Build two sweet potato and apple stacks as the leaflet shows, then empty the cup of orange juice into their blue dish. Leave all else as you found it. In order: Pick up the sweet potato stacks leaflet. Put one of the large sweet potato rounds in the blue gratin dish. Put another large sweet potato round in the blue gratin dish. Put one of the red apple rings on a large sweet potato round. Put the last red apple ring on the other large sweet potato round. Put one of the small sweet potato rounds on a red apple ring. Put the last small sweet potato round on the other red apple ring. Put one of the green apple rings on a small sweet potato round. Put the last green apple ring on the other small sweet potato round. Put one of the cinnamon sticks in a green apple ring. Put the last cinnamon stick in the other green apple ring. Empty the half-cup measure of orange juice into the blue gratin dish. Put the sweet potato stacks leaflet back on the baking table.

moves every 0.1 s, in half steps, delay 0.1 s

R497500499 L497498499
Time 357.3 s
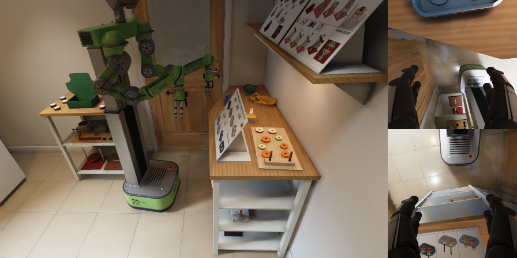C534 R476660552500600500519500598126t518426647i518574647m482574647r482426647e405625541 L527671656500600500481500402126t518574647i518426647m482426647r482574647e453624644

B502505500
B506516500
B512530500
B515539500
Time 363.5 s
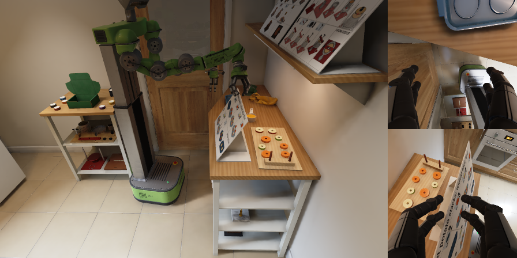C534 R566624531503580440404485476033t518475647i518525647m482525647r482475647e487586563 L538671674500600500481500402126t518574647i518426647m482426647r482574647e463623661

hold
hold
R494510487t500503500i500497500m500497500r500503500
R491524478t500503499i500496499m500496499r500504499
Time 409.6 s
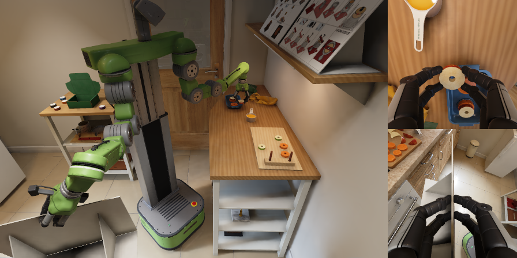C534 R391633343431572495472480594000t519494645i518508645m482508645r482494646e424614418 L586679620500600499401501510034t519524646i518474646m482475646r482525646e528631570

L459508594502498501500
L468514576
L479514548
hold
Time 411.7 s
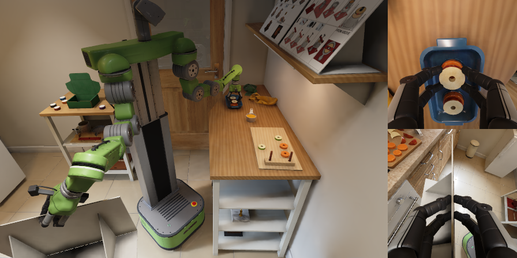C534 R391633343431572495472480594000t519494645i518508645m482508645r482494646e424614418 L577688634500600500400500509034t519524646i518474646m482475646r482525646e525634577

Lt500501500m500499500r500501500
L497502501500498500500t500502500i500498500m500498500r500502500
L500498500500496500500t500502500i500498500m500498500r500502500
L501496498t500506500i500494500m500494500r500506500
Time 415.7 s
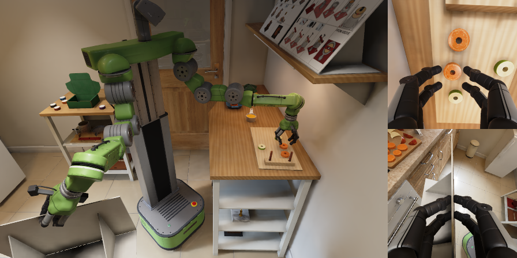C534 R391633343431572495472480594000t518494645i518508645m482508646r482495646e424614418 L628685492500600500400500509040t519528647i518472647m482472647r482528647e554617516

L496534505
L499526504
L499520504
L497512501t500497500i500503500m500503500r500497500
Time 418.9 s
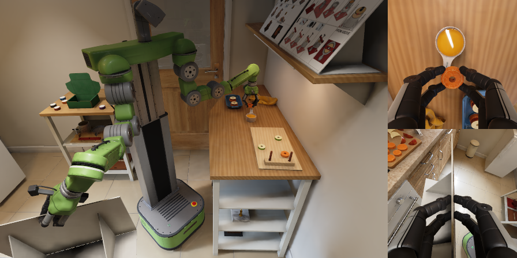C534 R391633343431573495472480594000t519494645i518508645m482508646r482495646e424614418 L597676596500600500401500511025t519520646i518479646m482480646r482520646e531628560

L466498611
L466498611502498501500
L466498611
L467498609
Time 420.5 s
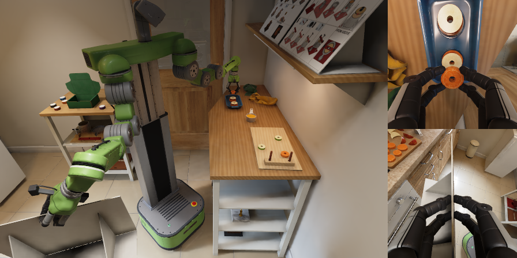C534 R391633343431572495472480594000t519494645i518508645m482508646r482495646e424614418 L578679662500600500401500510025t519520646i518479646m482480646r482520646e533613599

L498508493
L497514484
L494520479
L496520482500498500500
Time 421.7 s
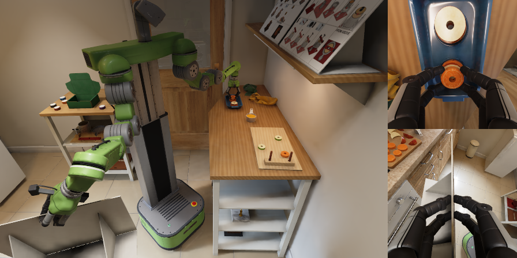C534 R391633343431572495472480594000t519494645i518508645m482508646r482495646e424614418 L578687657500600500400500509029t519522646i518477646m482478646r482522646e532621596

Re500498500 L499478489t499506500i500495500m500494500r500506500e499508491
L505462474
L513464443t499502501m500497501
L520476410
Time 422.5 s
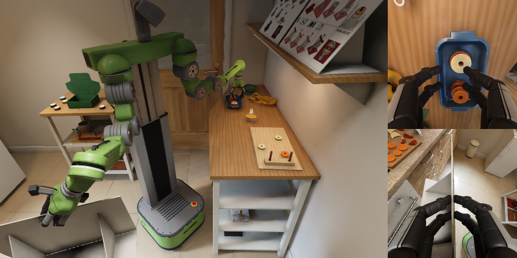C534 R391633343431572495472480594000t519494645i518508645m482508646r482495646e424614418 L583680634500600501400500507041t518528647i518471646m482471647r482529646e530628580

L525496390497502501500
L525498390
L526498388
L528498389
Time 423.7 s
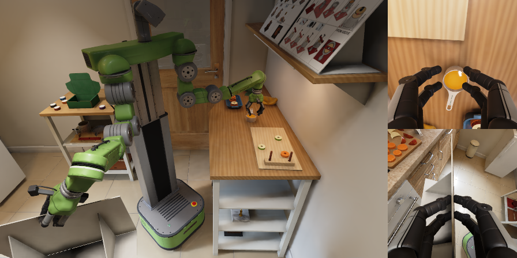C534 R391633343431572495472480594000t519494645i518508645m482508646r482495646e424613418 L601678564500600501400500508041t518528647i518471646m482471647r482529646e528631546

L524500392
L526502393
L527502391
L527502391
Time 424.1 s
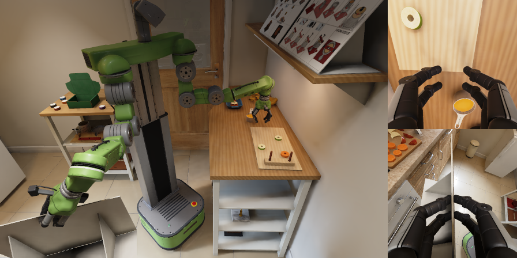C534 R391633343431572495472480594000t519494645i518508645m482508646r482495646e424613418 L606679544500600501400500509041t518528647i518471646m482471647r482529646e531629538

L526502393
L526504393
L526504393
L524504392
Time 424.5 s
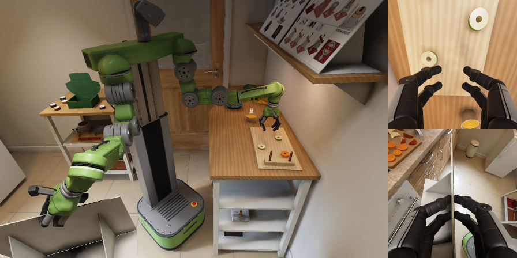C534 R391633343431572495472480594000t519494645i518508645m482508646r482495646e424613418 L612680518499600501400499509041t518528647i518471646m482471647r482529646e537626529

L524506392
L526508393
Rm500476486 L526508393
L525510396499502497500
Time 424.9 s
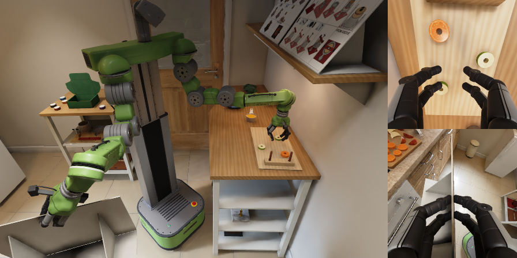C534 R391633343431572495472480594000t519494645i518508645m482508646r482495646e424613418 L618682494499600501400499509041t518528647i518471646m482471647r482529646e545621518

L521514414
L516514436
L508508469
L503502492
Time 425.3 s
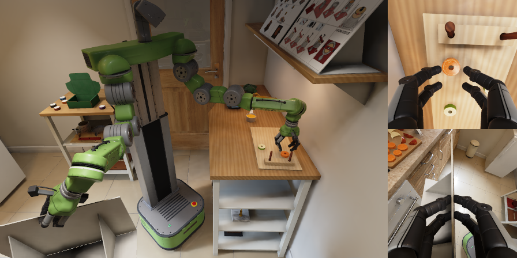C534 R391633342431572495472480594000t519494645i518508645m482508646r482495646e424613418 L623685475500600501400499510041t518528647i518471646m482471647r482529646e553616507

hold
L499498504498500499500
L499500504
L499514504
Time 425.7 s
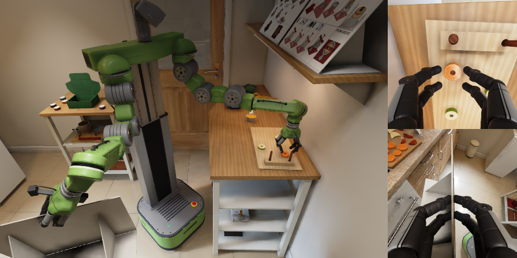C534 R391633343431573495472480594000t519494645i518508645m482508646r482495646e424613418 L623685474500600500400500510041t518528647i518471646m482471647r482529646e553616507

L497528503
L497532503
L497528503
L499520504
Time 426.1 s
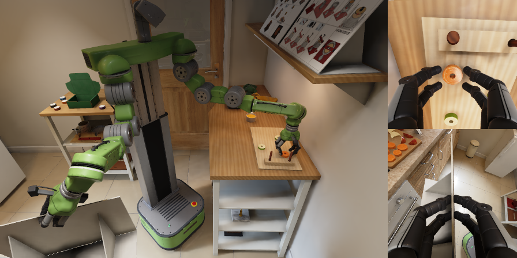C534 R391633342431572495472480594000t519494645i518508645m482508646r482495646e424613418 L623690474500600500400500510041t518528647i518471646m482471647r482529646e553618507

L499512504t500496500i500502501m500503500r500498501
Lt500494500i500504501m500505500r500496501
L497500503500502500500m500505500r500496500
L497500503500504500500t500495500i500505500m500505500r500494500
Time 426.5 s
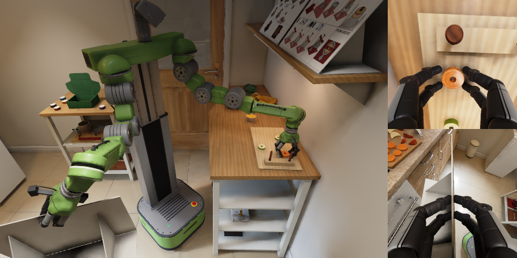C534 R391633343431572495472480594000t519494645i518508645m482508646r482495646e424613418 L623693474500600500400500510036t518525647i518473647m482473647r482528647e553619507

Li500506500m500504500r500494500
L497500501500504500500t500496499i500506499m500505499r500494499
L497498503t500493498i500510497m500511497r500491497
L495484515t500491496i500512495m500514495r500487495
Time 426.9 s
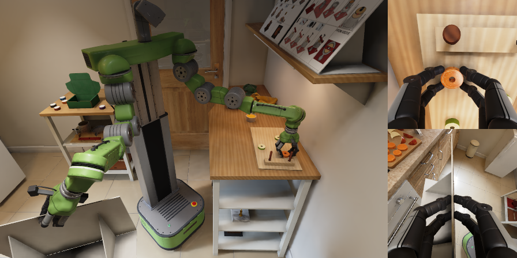C534 R391633343431572495472480594000t519494645i518508645m482508646r482495646e424613418 L623693474500600500401500512028t518521647i518477647m482477647r482523647e553619507

L492468531t500492497i500511496r500488496
L483464562i500509497m500512496r500490496
L473472590i500509497m500512496r500489496
L470480606
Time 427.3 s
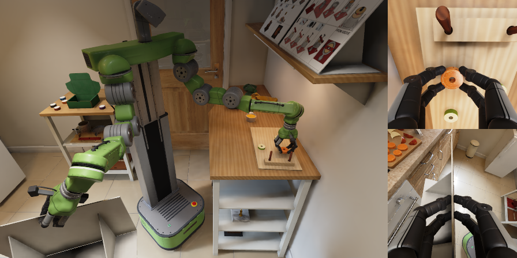C534 R391633342431572495472480594000t519494645i518508645m482508646r482495646e424613418 L621688480501600500401500513024t519519646i518479646m482479646r482521646e550620511

L469484608t500492497i500510497
L469488608
L469490608
L471490609
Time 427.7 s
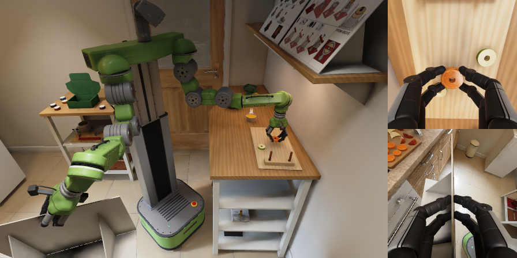C534 R391633343431573495472480594000t519494645i518508645m482508646r482495646e424613418 L615685502501600500401501513024t519519646i518479646m482479646r482521646e540625523

L471490609499498502500
L471492610
L469492610
L469492608
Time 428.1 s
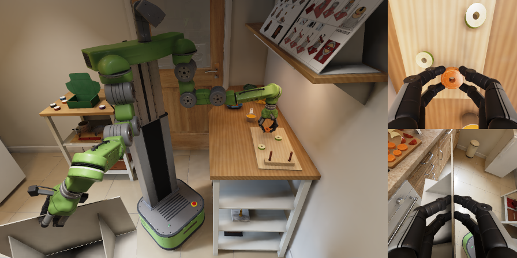C534 R391633343431572495472480594000t519494645i518508645m482508646r482495646e424613418 L609683524501600499401501512024t519519646i518479646m482479646r482521646e532627533

L470492606
L470492606
L472492607
L471494609502498501500
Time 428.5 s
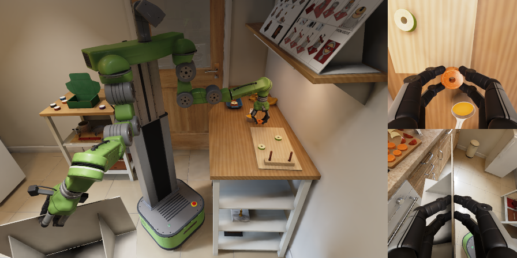C534 R391633343431572495472480594000t519494645i518508645m482508646r482495646e424613418 L603681546500600499401501512024t519519646i518479646m482479646r482521646e526628540

L470494606
Rt499512494i501478488m501476486r501519490 L470494606
L469494608
L469496608
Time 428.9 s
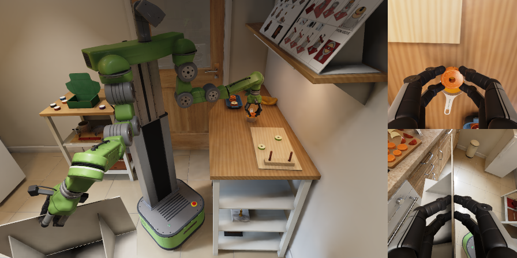C534 R391633343431572495472480594000t518494645i518508645m482508646r482495646e424613418 L597680569500600499401500511024t519519646i518479646m482479646r482521646e523628547

L470494606
L470496606
L470496606
L470496606502498501500
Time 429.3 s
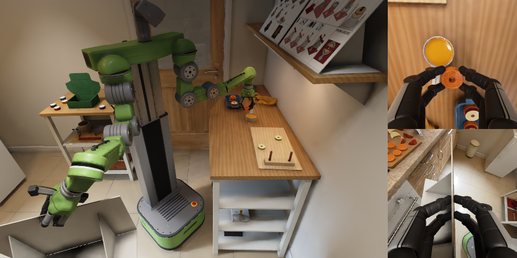C534 R391633343431572495472480594000t518494645i518508646m482508646r482495646e424613418 L590679591500600499401500511024t519519646i518479646m482479646r482521646e523628556

L469494608
L469496608t499493498i501510497m501512496r501490497
L472498607
L470500606
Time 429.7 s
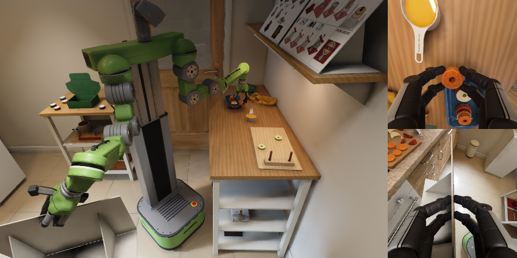C534 R391633343431572495472480594000t518494645i518508646m482508646r482495646e424613418 L584678613500600499401500510024t519519646i518479646m482479646r482521646e525626566

L471500602
L476500587
L482502566i501510497m501512496r501490497
L490502535i501510497m501512496r501490497
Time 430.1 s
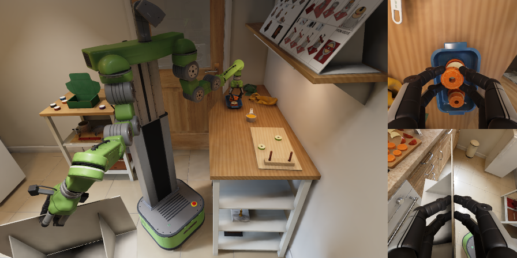C534 R391633343431572495472480594000t518494645i518508646m482508646r482495646e424613418 L578678634499600499401500510024t519519646i518479646m482479646r482521646e527623579

Li501510497m501512496r501490497
Li501510497m501512496r501490497
L498498499i501510497m501512496r501490497
L498500499i501510497m501512496r501490497
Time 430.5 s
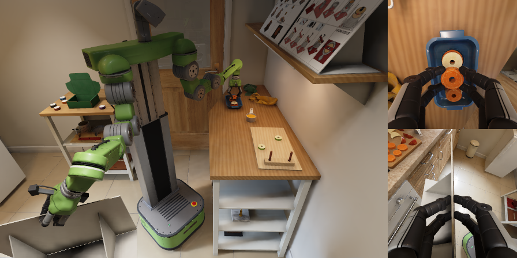C534 R391633343431572495472480594000t518494645i518508646m482508646r482495646e424613418 L577679638500600500401500510024t519519646i518479646m482479646r482521646e527623581

L496506492i501509497m501512496r501490497
L495514484i501509497m501512496r501490497
L496520480500498500500i502510497m502512496r502490497
L496522480i502510497m502512496r502490497
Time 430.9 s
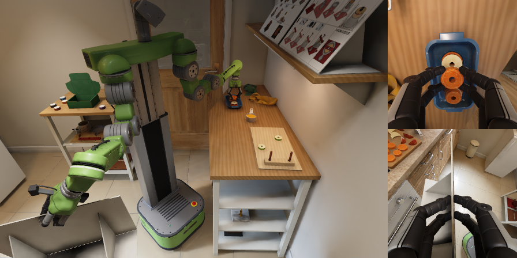C534 R391633343431572495472480594000t518494645i518508646m482508646r482495646e424613418 L577680637500600500401500510024t519519646i518479646m482479646r482521646e526624580

L498520487i502509497m502512496r502490497
L498520493t499494498i501507498m501509497r501492498
L498520499t500498499i500502499m500503499r500497499
L497518501t500501500i500499500m500499500r500501500
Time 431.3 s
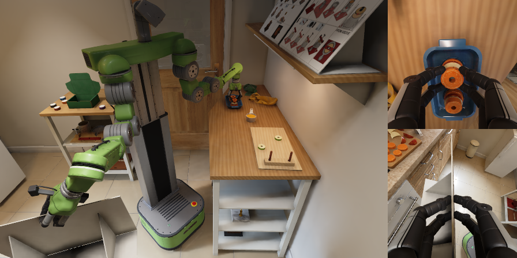C534 R391633343431572495472480594000t518494645i518508646m482508646r482495646e424613418 L577685633500600500400500509024t519519646i518479646m482479646r482521646e525627577

L497510501t500501500i500499500m500499500r500501500
L497504501500498500500t500502500i500498500m500498500r500502500
L497498501501496498500t500503500i500498500m500498500r500502500
L498494499t500507500i500494500m500494500r500506500
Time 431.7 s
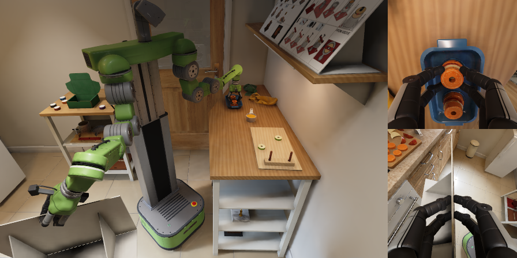C534 R391633343431572495472480594000t518494645i518508646m482508646r482495646e424613418 L577687634500600500400500509028t519521646i518477646m482477646r482523646e525629577

L500478494r500506500
L506464483m500496500r500504500
L518464453
L531474422t500499500i500501500m500501500r500498500
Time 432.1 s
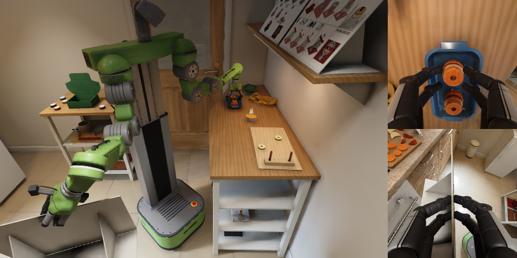C534 R391633343431572495472480594000t518494645i518508646m482508646r482495646e424613418 L578683632501600501400500508040t519528646i518472646m482472646r482529646e525627576

L539484405t500497500i500504500m500504500r500496500
L539490404497500501500t500499500i500501500m500501500r500499500
L539492404t500498500i500503500m500504500r500497500
L539494404t500501500i500499500m500499500r500501500
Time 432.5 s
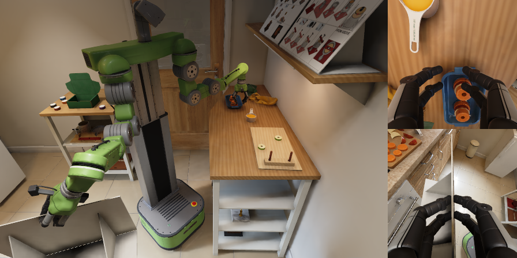C534 R391633343431572495472480594000t518494645i518508646m482508646r482495646e424613418 L585680614500600501400500508036t519526646i518474646m482474646r482526646e525626566

L539496404
L539498404i500499501r500501501
L539498404
L539498404498502499500e512500464
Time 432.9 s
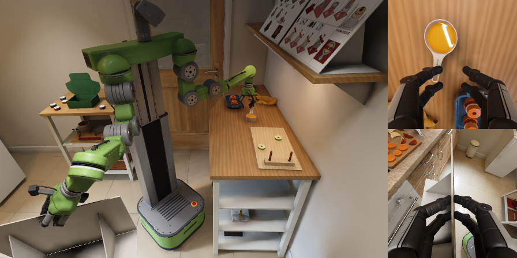C534 R391633343431572495472480594000t518494645i518508646m482508646r482495646e424613418 L594679593500600500400500507037t519527646i518473646m482473646r482527646e526625557

L540500402e516502465
L539502404e518498466
L539500404e522494467
L539502404e524494466
